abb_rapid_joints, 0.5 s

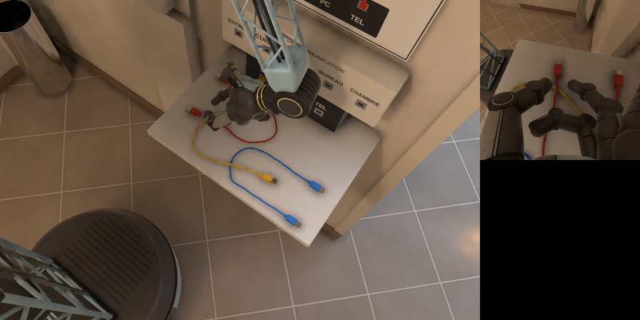R joints 16 82 -23 87 -119 -73 91, 566 -168 937, -16 71 -68, 98 19 -3, 23, tips 0 -24 175, 30 126 156, 0 22 178, -30 -25 120. Torso joints 859. Camera 163 -539 1780, 35 24 -91, 60 -80 2
MoveAbsJ [16.2,81.6,-23.1,86.6,-119.4,-72.8,91.3], vmax, fine, tool0;
g_MoveTo 23.3;
Set_thumb [0.0,-24.1,174.7];
Set_index [30.3,125.6,156.2];
Set_middle [0.0,22.4,177.9];
Set_ring [-30.3,-25.5,119.7];
Set_torso [858.8];

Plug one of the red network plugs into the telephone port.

MoveAbsJ [15.5,83.0,-20.4,89.5,-116.2,-68.7,89.9], vmax, fine, tool0;
Set_thumb [0.0,-23.9,174.8];
Set_index [30.3,127.7,154.0];
Set_middle [0.0,22.2,177.9];
Set_ring [-30.3,-25.7,120.3];
